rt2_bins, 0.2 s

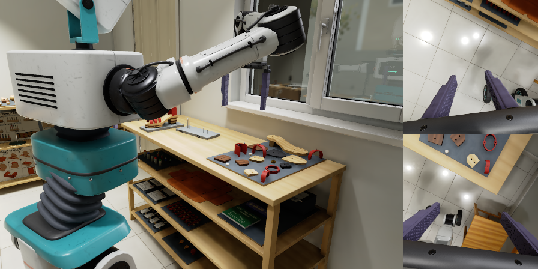R 459 -277 319, 0 0 -100, 0 -100 0, 128. L 465 442 132, 0 0 -100, 26 -97 0, 59. Base. Camera -377 -656 472, 81 52 -28, 55 -84 1

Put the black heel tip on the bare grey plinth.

0 128 128 128 128 128 128 0 129 128 122 128 128 158 137 128 128 128
